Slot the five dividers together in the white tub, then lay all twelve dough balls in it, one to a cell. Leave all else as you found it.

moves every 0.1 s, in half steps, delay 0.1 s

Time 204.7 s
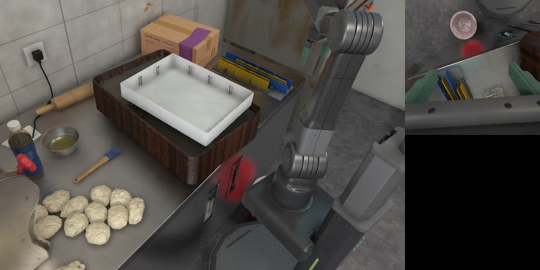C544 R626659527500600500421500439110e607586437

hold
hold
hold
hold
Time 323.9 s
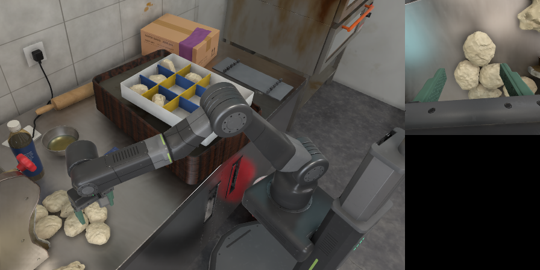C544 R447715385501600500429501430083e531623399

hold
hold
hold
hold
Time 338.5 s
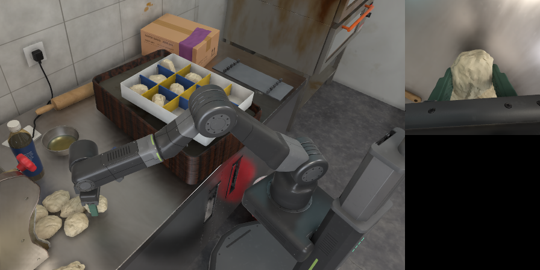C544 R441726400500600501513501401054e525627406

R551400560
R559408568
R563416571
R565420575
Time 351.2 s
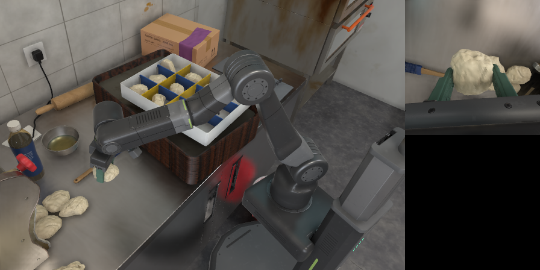C544 R451700413484599504478500402054e544607413

R573428579500482498500
R573430579500482496500
R573432579502482496500
R574434581502482496500
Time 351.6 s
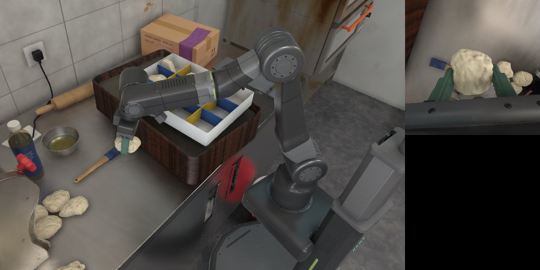C544 R466685430485599501492500400054e560597423

R576438583500482498500
R576444587500482498500
R578452589502484498500
R578462591502486498500
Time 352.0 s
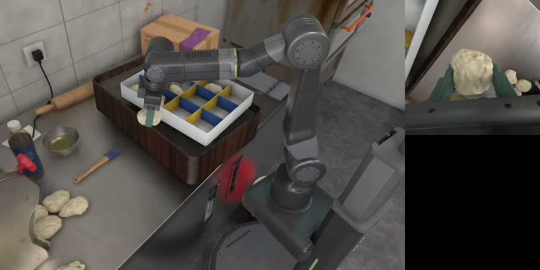C544 R481673448486599499505500400054e575590429

R580472595502488498500
R580484595500490496500
R570502581500494498500
R553516564502498498497
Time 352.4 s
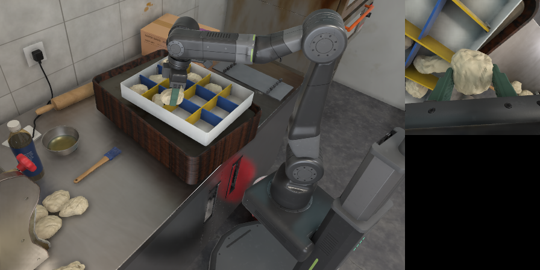C544 R498668468487599498513500401054e587588433

R530514537502500498496
R511506514502500500509
hold
R500498498500500500500
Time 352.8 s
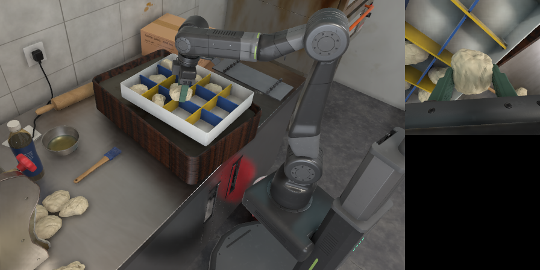C544 R503671474488599499514501401052e590587434

R500498500500500500497
hold
R502498500
R502498500500500500496
R502498500500500500509
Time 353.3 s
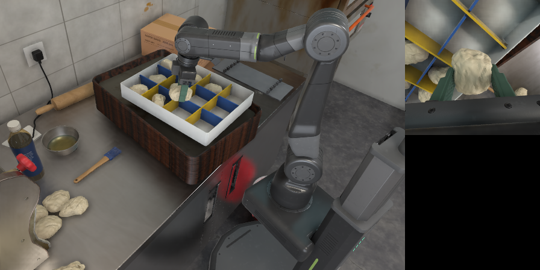C544 R503671474488599499514501401051e589587434

R502498500500500500497
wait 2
R500526500500500500496
R500554502500500500509
R500566502500500500497
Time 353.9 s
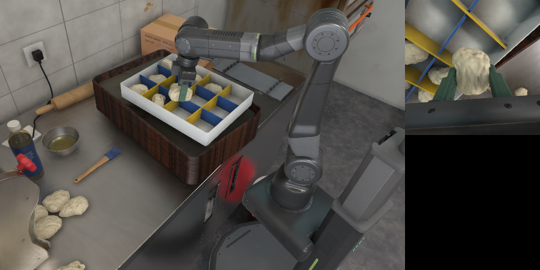C544 R503673474488599499514501401045e589587434

R502564502
R502562500
R502558500500500500496
R502546500500500500497
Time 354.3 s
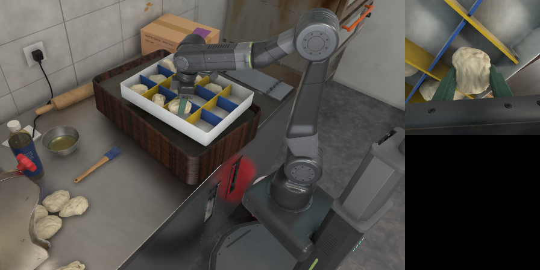C544 R503687475488599499514501401046e584589436

R502534500500500500519
R502518500
hold
hold
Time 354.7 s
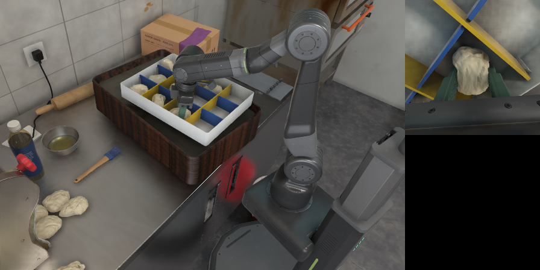C544 R503695475488599499514501401048e580590437

hold
hold
R502462500
R500428496
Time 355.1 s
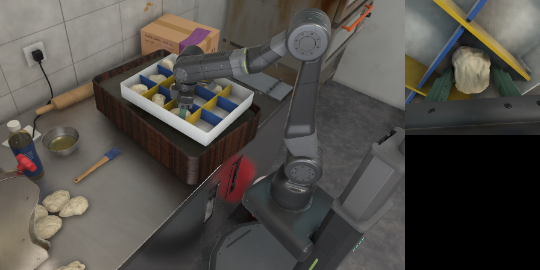C544 R503694474488599499514501401061e580589437

R485418485
R465434469500498500503
R438458449500496500500
R419482429498494502506
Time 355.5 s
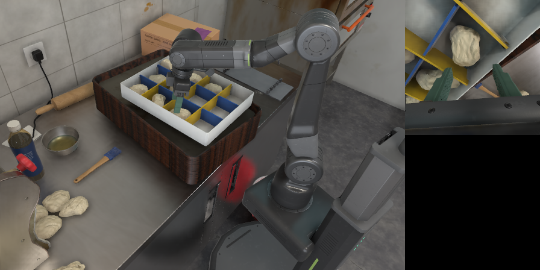C544 R497679470488599499515501401061e584588435

R409502422498494502500
R409516422498494502503
R411528424498492502500
R413536424498490504503
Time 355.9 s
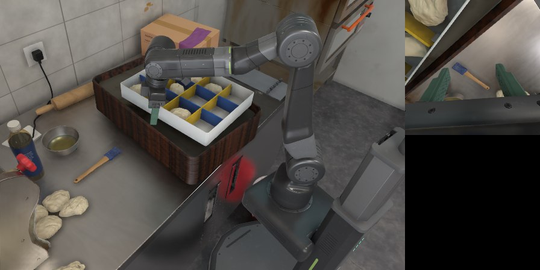C544 R478680454487599498519500402071e572591432

R415542426500490504500
R417548425500490504500
R417554427498490504500
R419556429498490502500
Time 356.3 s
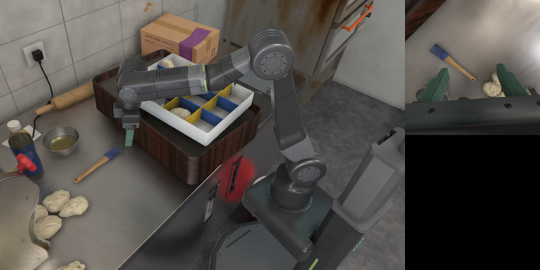C544 R460689437486599497527501404074e556598427

R421556429498492502500
R421558429498492504503
R421558429498492504500
R423558431498492504500
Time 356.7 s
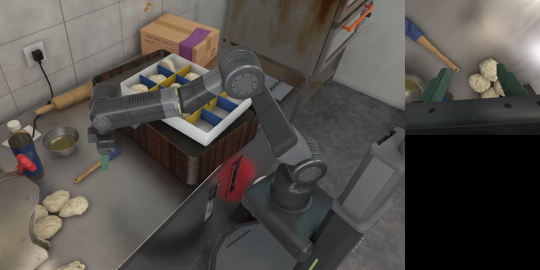C544 R442702422485599495533501406074e540609421

R427562435498492504500
R433564441500494502500
R448562456500496502500
R467554471
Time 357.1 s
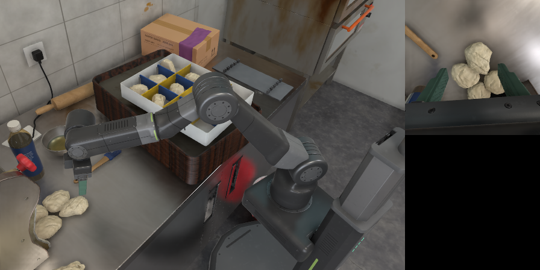C544 R427715408485599495537501407077e525624413

R485530489
hold
R502498500
hold
R502504500
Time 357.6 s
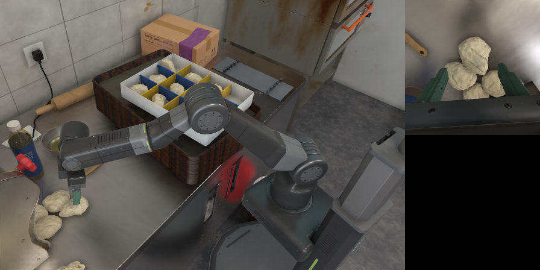C544 R424721406484599494538501407077e521631411

R502528496
R500552492
R498562490
R496558494
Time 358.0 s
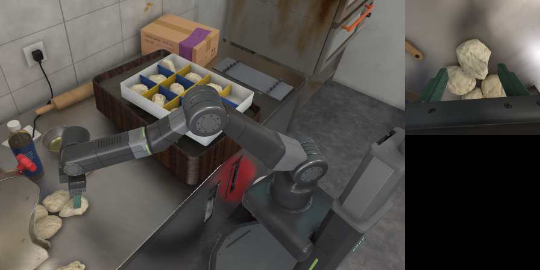C544 R424727405484599494538501407077e519633410

R494550496
R494540498
R498522498
hold
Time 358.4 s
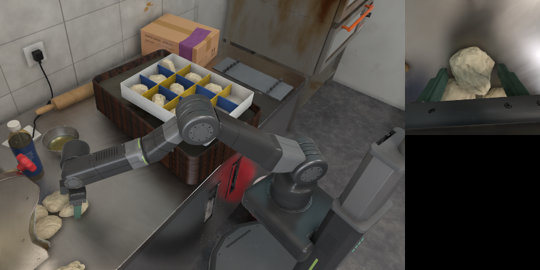C544 R422738404484599494538501407077e515639409

hold
R502498500500500500470
hold
hold
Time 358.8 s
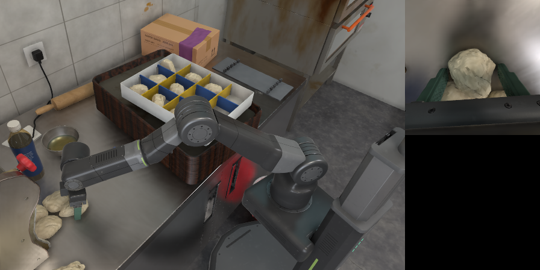C544 R422739404484599494538501407077e515640409

hold
hold
hold
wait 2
R502474502
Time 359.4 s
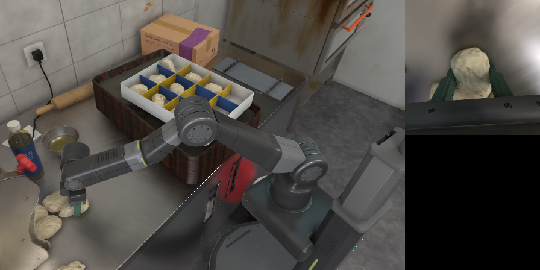C544 R422739404484599494538501407048e515640409

R504450502
R508422506
R516408511
R535398531500502500500
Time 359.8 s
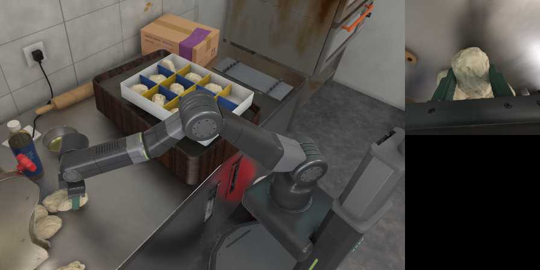C544 R423728405484599494538501407048e518636409

R556402552500504500500
R569408565500504500500
R575414569500506498500
R579420571500506498500
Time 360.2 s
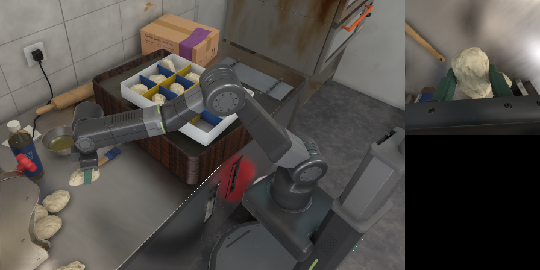C544 R435708416484598494535501407047e529619416

R581422573500506498500
R581424575502506498500
R581426575502508496497
R583428575502508496496
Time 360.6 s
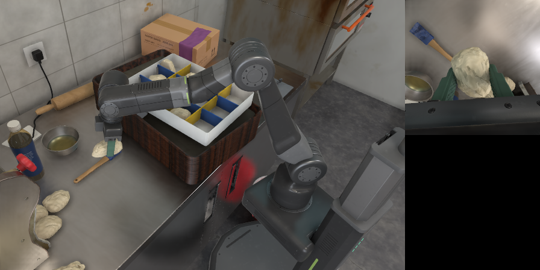C544 R451692431484599496531501405047e546605423

R583428577500508498509
R585432578500508498500
R587436578502508498497
R590442580502508498500
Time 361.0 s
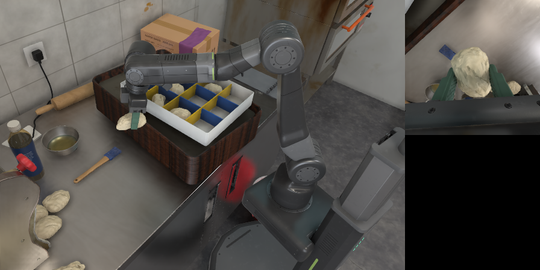C544 R469677448485599496525500403047e562595430

R592448582500508498500
R594458586500508496500
R594468588502506496500
R596480588502506498500
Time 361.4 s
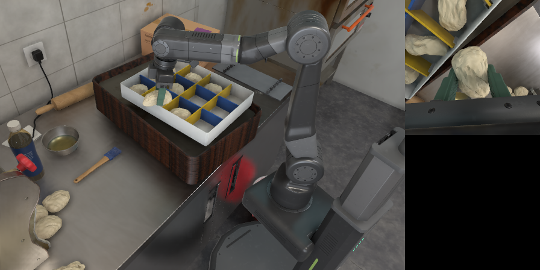C544 R488667466486599497520500402043e578590434

R598488588502506498500
R598500590500506498500
R594510586500506498500
R579522575
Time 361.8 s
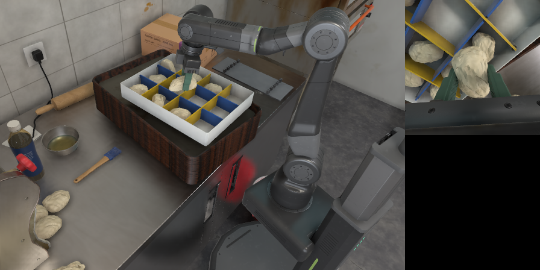C544 R508666484487599498516500401042e590587436

R561528557502502498500
R533520533
hold
R502500500
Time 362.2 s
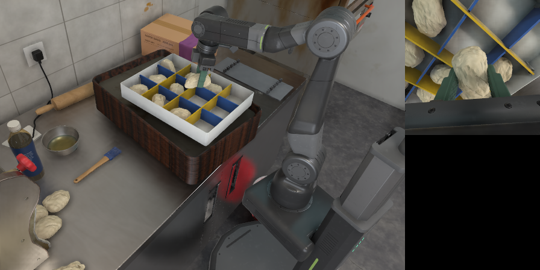C544 R518671494488599498514500401042e593587437

hold
R500504500
R500526502
R498550504
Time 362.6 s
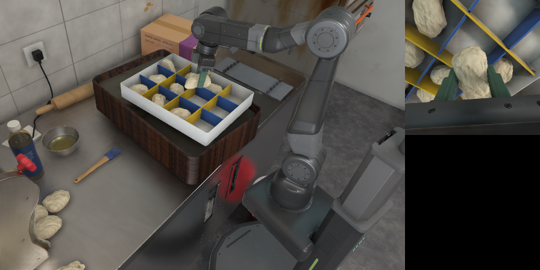C544 R518672494488599499514500401042e593587437

R498564502
R500564500
R502562500
R502560500
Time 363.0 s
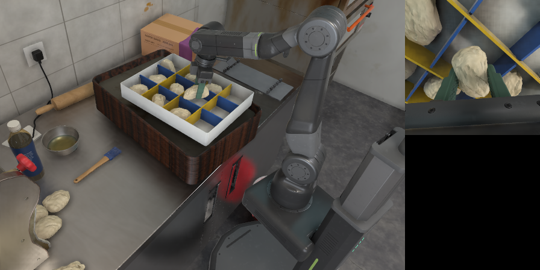C544 R518685495488599498514500401042e588588440

R502548500500500500497
R502534500500500500513
R502516500
hold
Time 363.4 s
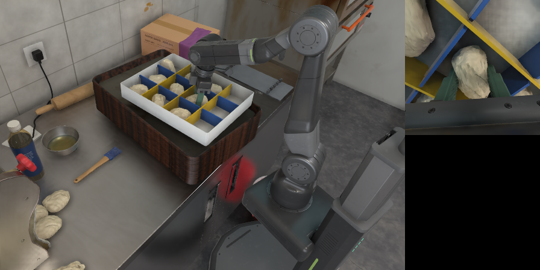C544 R518695495488599498514500401041e584589442

R500500498
hold
hold
R502498500
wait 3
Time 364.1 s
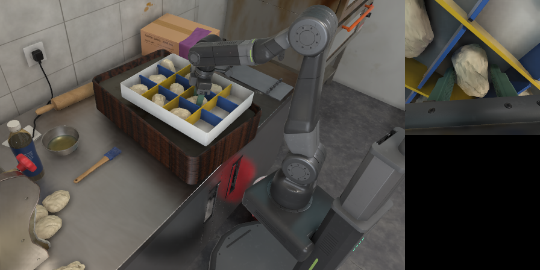C544 R518695495488599498514500401055e584589442

hold
hold
R502500498
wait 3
R502462498
R498426496
R481414483500500502500
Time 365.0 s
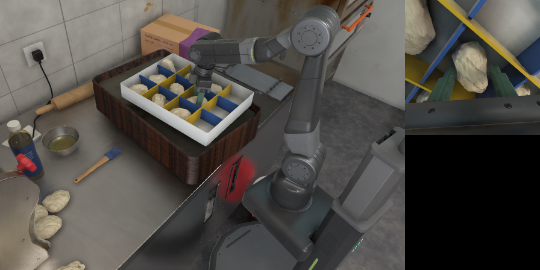C544 R518690495488599498514500401055e585589442

R460428466500500502505
R433450443500500504500
R413472428500498506510
R402490420498498506500
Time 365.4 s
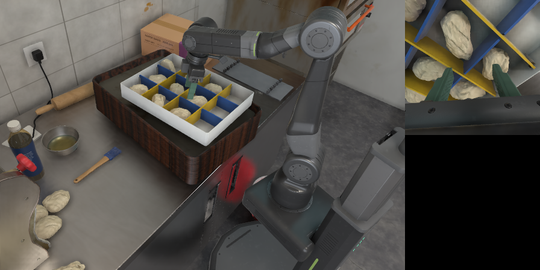C544 R507677486486599499514501401065e588588437

R402500418496498508504
R402510418496498510500
R402516418498496510504
R402522418498496510500
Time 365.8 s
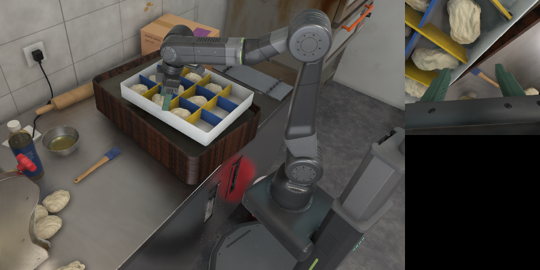C544 R486677468481598497516501401073e580589435

R402528420497498512504
R405536422497498512500
R407540422497496512504
R409544422497496512500
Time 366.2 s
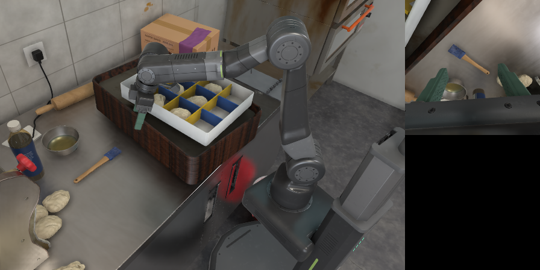C544 R466684451474597496518501402081e567593432

R409546422499498512500
R411548424499498512500
R411552426497496512500
R411554428497496512500
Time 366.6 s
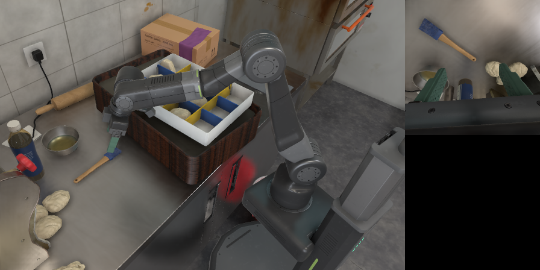C544 R446693434467594494520501402081e552600427

R413556428497498512500
R415558428498498510500
R415562432498498510500
R421566439498498508500
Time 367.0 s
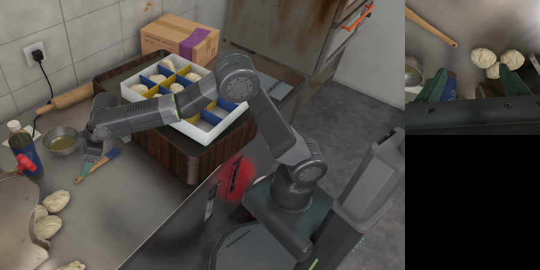C544 R428705419461592492522501402081e537611420

R434566451498498506500
R449562466
R465556479498500504500
R482534491
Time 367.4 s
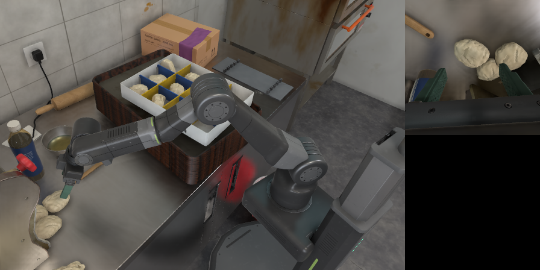C544 R414719409458590491523501403081e524625414

hold
hold
hold
hold
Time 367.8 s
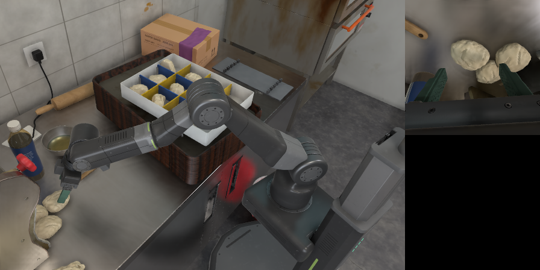C544 R413722408457590490523500403081e522629413

hold
R490524500500498500507
R478550501
R472562499500500500500
R476552497
